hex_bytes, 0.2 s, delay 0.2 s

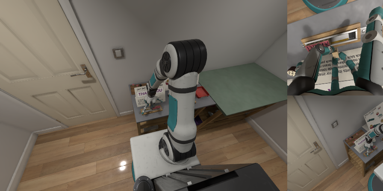R 62 755 462, 0 100 0, -57 0 82, 21, tips 0 -17 146, 109 -36 133, 11 15 147, -12 16 147, -106 -34 135. Base. Camera 818, 0 80 60, 100 0 0

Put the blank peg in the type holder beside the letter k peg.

83977383D7CD7FC7E3F63800800800800800800800800800800800800800800800800800800
